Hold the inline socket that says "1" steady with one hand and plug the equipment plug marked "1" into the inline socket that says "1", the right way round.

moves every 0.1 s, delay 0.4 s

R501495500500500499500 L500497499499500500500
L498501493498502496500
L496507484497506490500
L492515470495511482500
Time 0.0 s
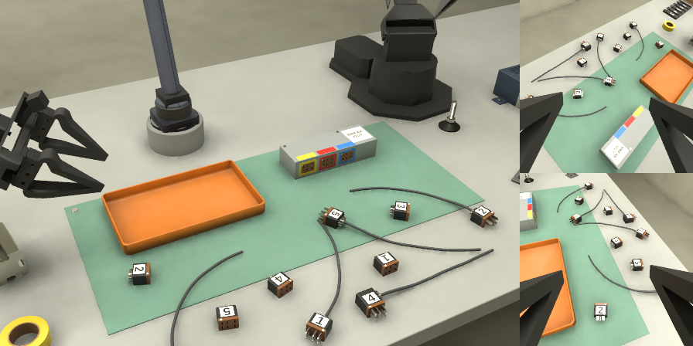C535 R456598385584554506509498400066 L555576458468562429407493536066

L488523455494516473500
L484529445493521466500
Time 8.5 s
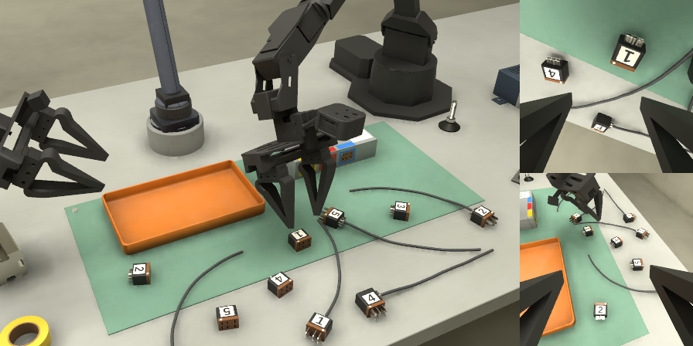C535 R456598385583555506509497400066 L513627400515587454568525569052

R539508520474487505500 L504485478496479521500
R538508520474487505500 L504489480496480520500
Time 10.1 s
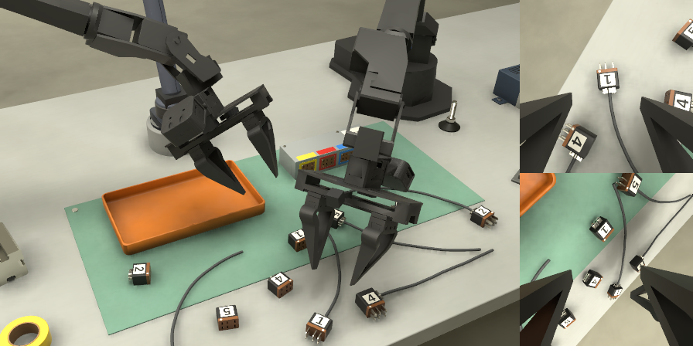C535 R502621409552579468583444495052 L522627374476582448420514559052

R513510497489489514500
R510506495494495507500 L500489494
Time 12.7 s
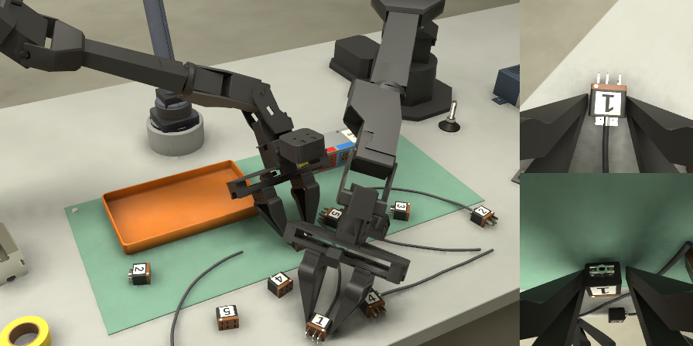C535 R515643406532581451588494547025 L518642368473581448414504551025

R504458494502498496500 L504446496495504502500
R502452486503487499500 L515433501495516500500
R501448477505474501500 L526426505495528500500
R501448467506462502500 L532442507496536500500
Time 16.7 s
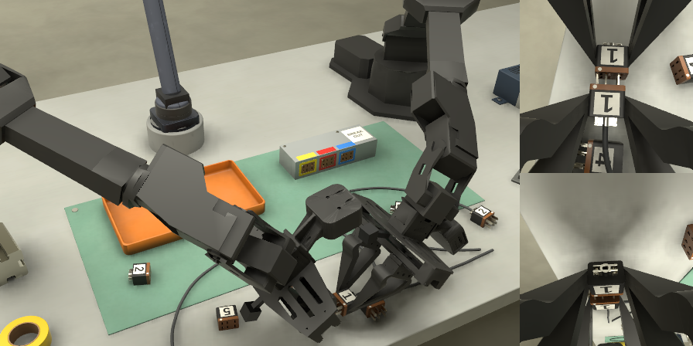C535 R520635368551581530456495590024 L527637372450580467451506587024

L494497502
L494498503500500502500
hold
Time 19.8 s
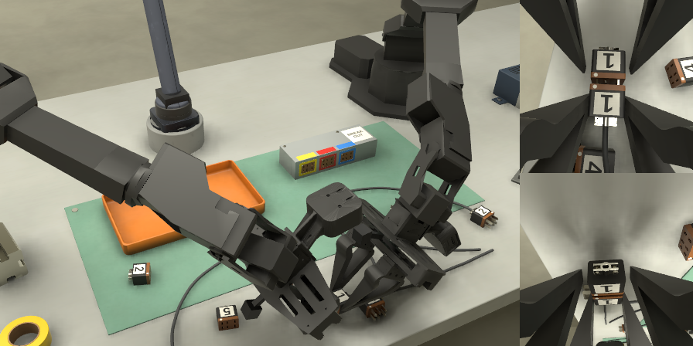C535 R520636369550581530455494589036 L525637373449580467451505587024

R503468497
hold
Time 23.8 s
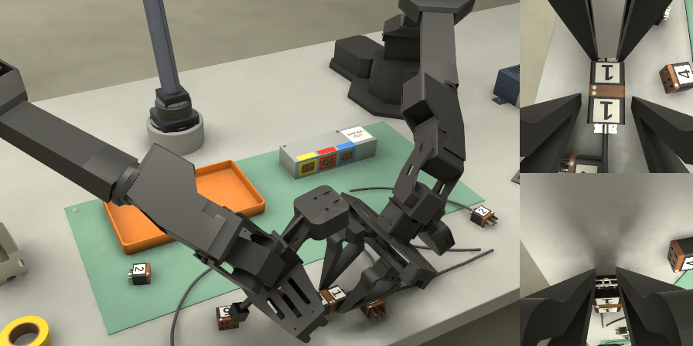C535 R517636369549582530455494589015 L522637373448579468452505588043

L506469502496500501500
L515457511495500501500
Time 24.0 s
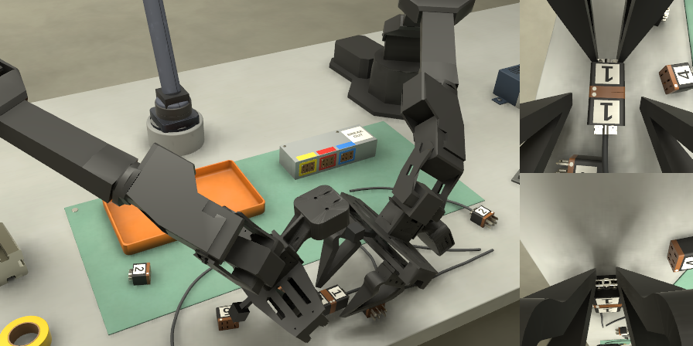C535 R517636369549582530455494589015 L522637373448579468452505588052

L525445527495499501500
R506475499 L532435541
R504459497498500494500 L534435554
R503440496497501494500 L534441563
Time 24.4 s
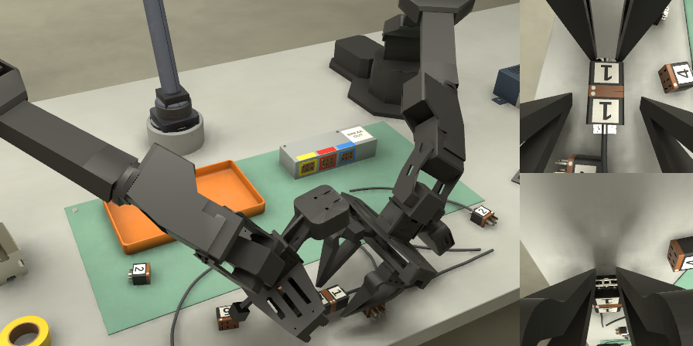C535 R517636369549582530455494589015 L523638374448580468452504588052

R506424503497506494500 L532448570
R512413512497512495500 L530454574
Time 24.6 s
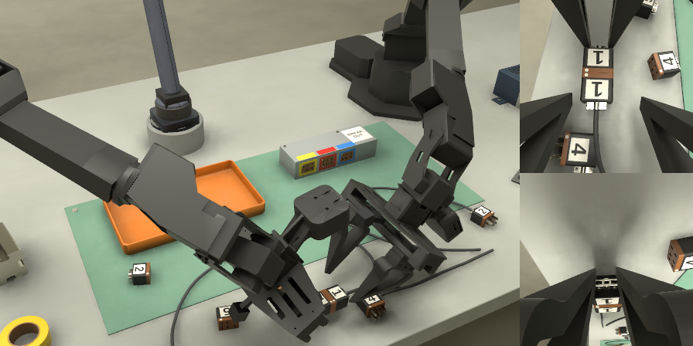C535 R517636369549582530455494589015 L527633378449580468452504588052

R517421523497524497500 L529458575
R520438530498534500500 L528461575
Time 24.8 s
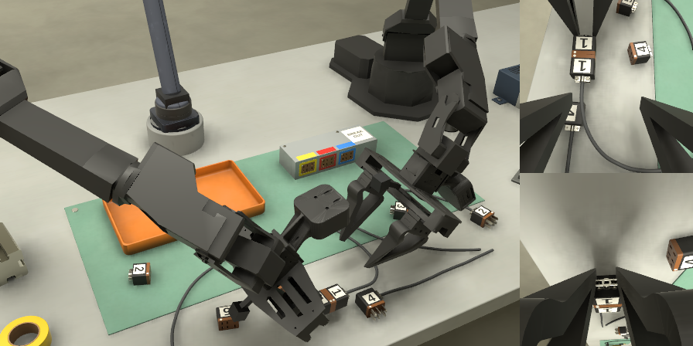C535 R517636369549582531455494589015 L532627387448579468452504588052

R523464533498542502500 L528465575496500500500
R525485535498545503500 L526470573497500499500
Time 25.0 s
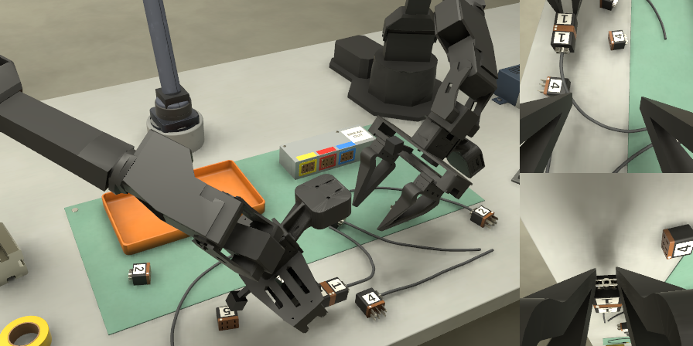C535 R517630369549582529458493591015 L537621398448579468452505588052

R526493537497546501500 L522475563
R527501539497547499500 L517480550
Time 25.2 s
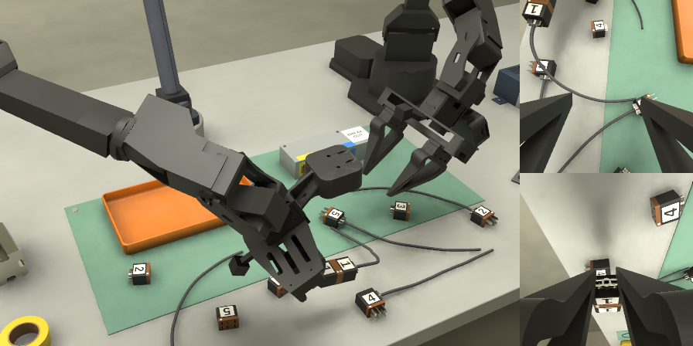C535 R518623372549584522472492596015 L541617410448579467452505588052

R526512540496547497500 L511485533
R524516539495546494500
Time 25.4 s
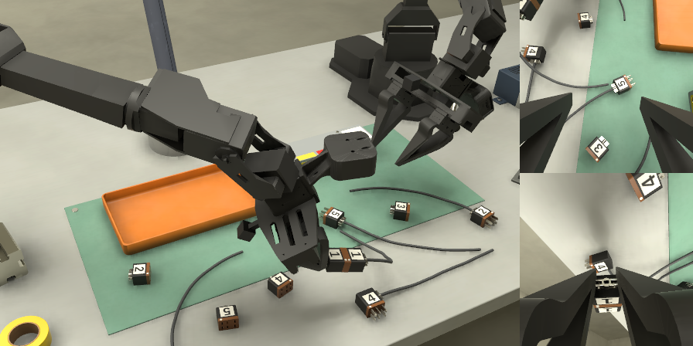C535 R521622377549587510497491600015 L545613421448579467452506588052

R523521538494539493500
R522525535495530492500
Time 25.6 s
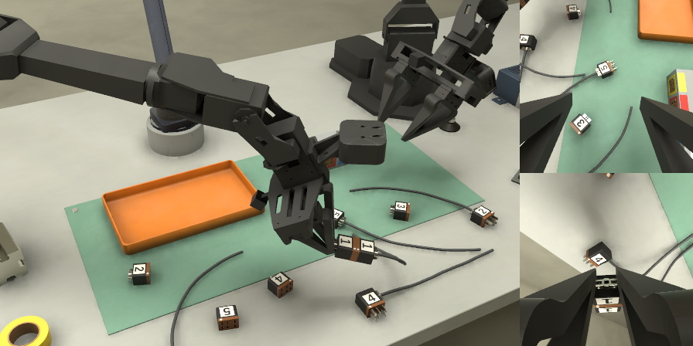C535 R525622382548588496524491597015 L549610431449579467452506588052

R520525529496518494500
R516522522
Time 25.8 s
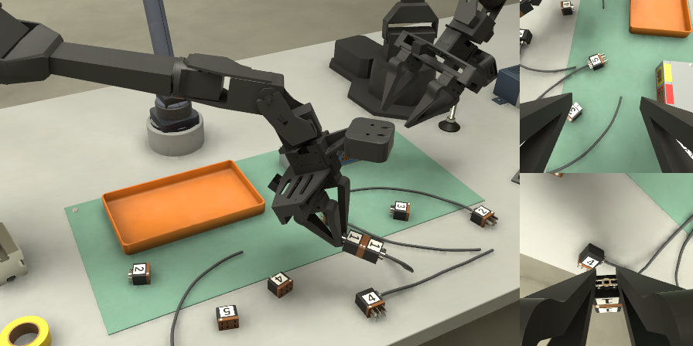C535 R528625388545588482549492587015 L550609436449579466452506588052

R512512513
hold
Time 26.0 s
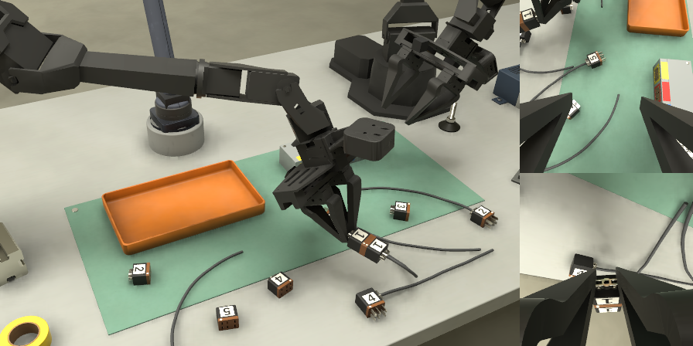C535 R530629393543586473564493576015 L551609437449579466452506587052

hold
hold
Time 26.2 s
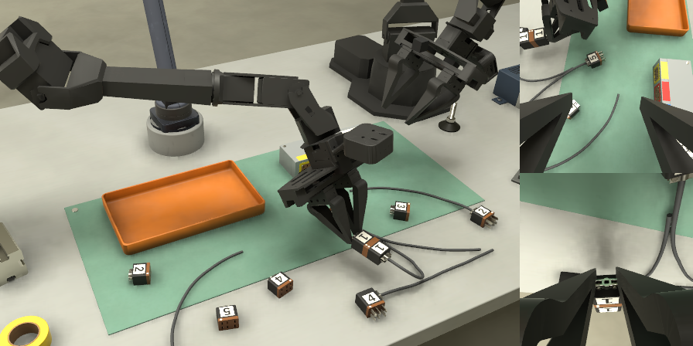C535 R534636399541584465574492567015 L551609437449579466452506587052

R501497498498501497500
R499505495497502497500
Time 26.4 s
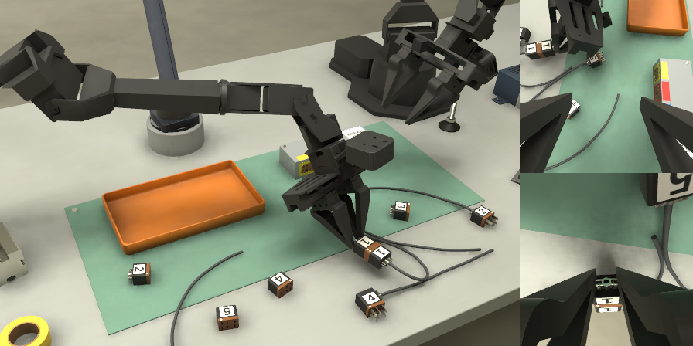C535 R535640401540584464575493566015 L551609437449579466452506587052

R498508495497502497500
R500503497
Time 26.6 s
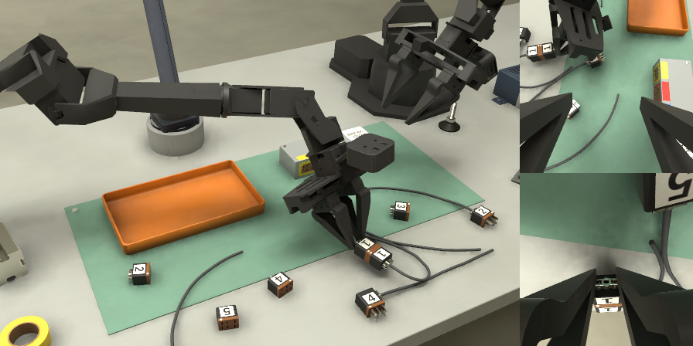C535 R535640401540584463575493566015 L551609437449579466452506587052

R501500498499501498500
hold
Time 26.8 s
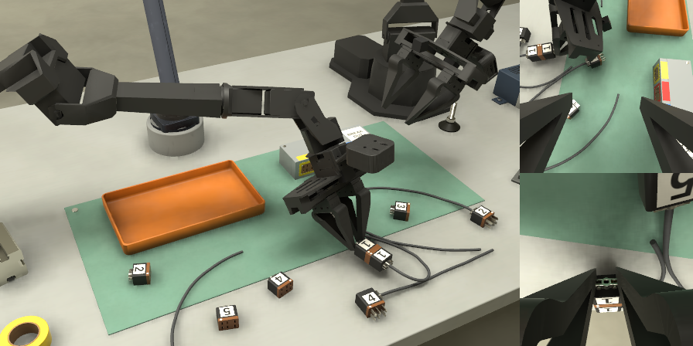C535 R535641400540584462576493565015 L551609437449579466452506587052

hold
R501500498501501499521
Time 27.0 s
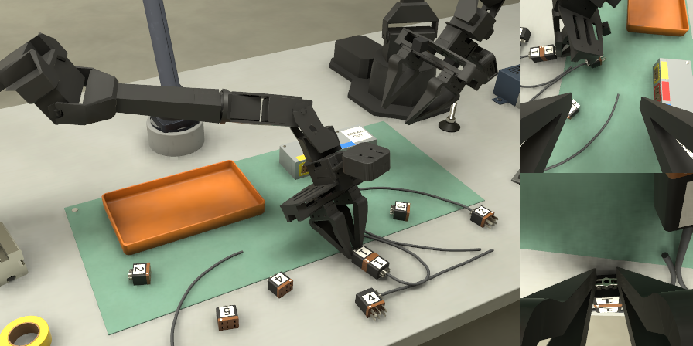C535 R535643400540582460576494564015 L551609437449579466452506587052

hold
hold
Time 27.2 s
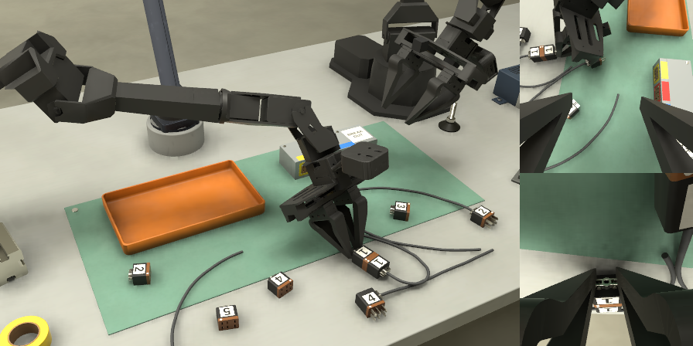C535 R535643400541582460576494564015 L551609437449579466452506587052

R499500496500501500500
hold
hold
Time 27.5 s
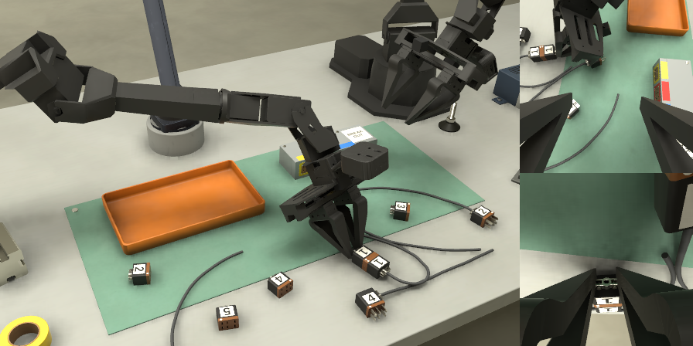C535 R535643400541582460576494564015 L551609437449579466452506587052

R498496495
R495473499500501498500
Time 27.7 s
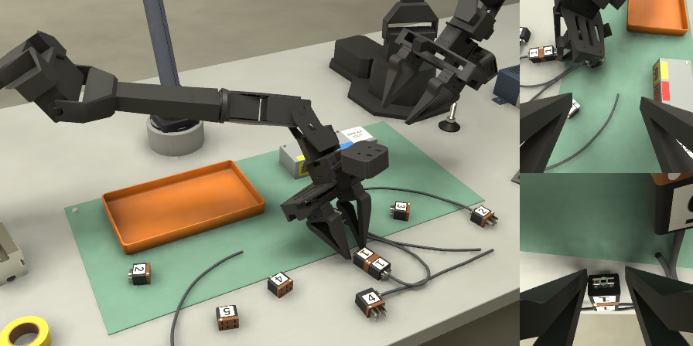C535 R535643400542582460576493565029 L551609437449579466452506587052

R489448504500500496500
R480428510500500495500
R475410515501500493500
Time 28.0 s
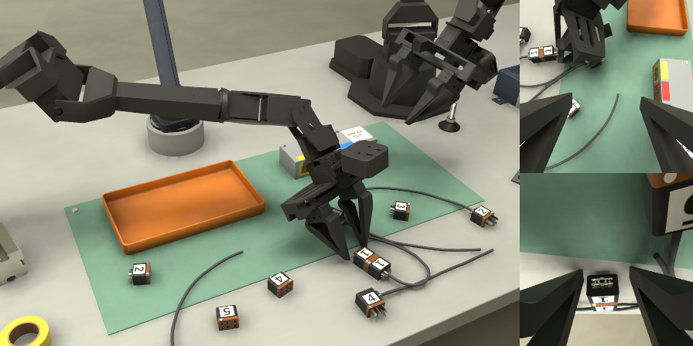C535 R535643401542582460576492565035 L551609437449579466452506587052

R471402517
R467407513
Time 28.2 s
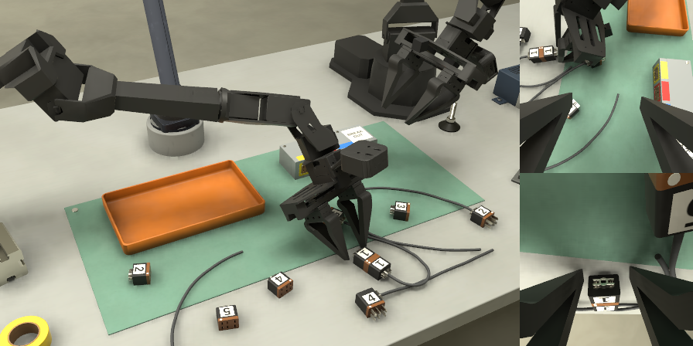C535 R534643401541582460576494565035 L551609437449579466452506587052

R469419508501500494500
R474432505501499495500
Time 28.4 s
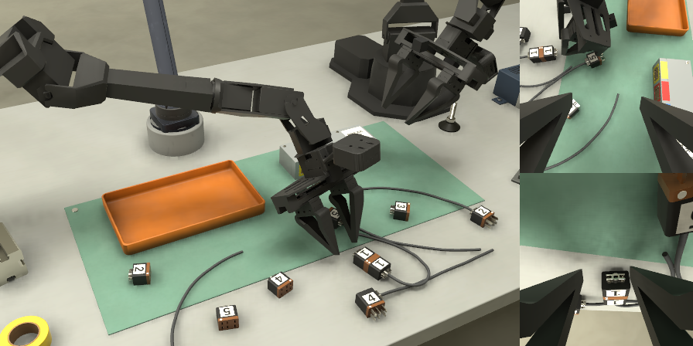C535 R530639402540582460576495565036 L551609437449579466452506587052

R482448503
R490460502
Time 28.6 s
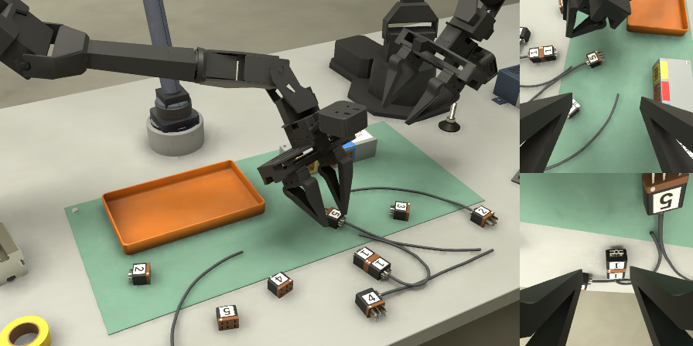C535 R526628404541582460576493565036 L551609437449579466452506587052

hold
hold
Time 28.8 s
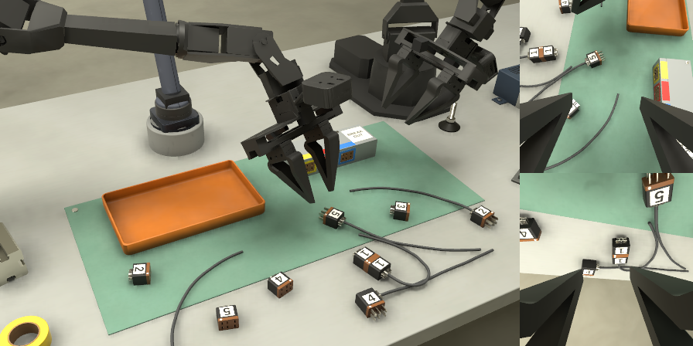C535 R522622405542582460576493565036 L551609437449579466452506587052

hold
hold
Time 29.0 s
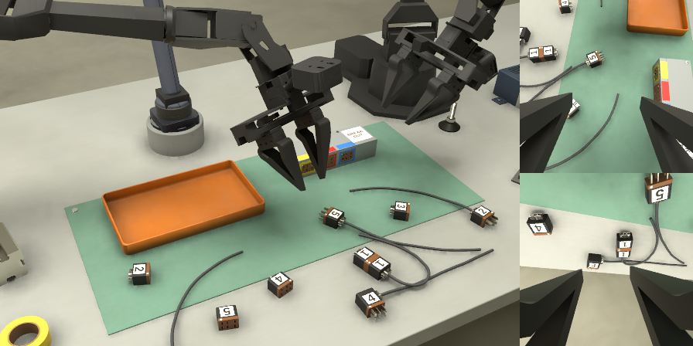C535 R518616406542582461576493565036 L551609437449579466452506587052

hold
hold
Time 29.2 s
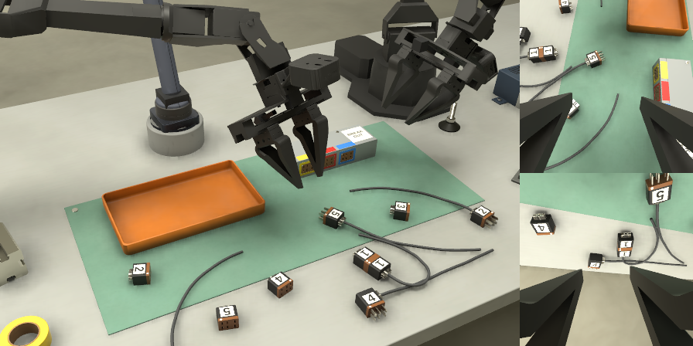C535 R518616406541582461576493565036 L551609437449579466452506587052

hold
hold
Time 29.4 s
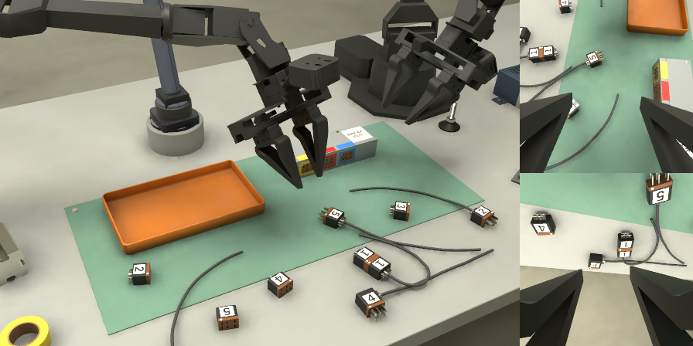C535 R518616406541582461576493565036 L551609437449579466452506587052

hold
hold
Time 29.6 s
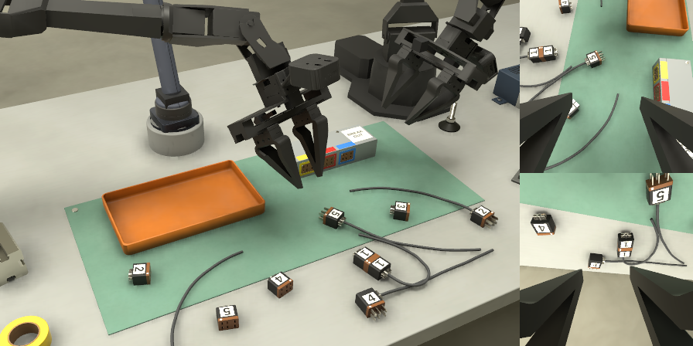C535 R518616406541582461576493565036 L551609437449579466452506587052

hold
hold
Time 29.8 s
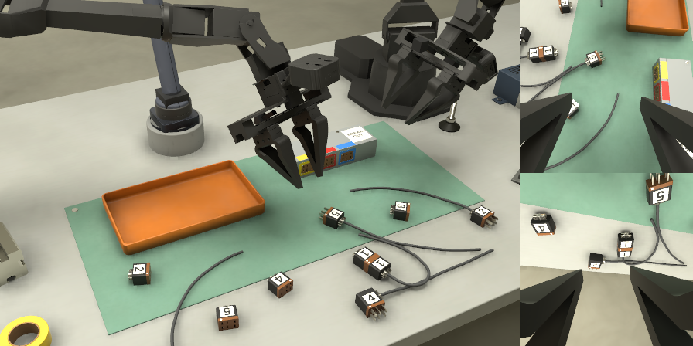C535 R518616406541582461576493565036 L551609437449579467452506587052

done
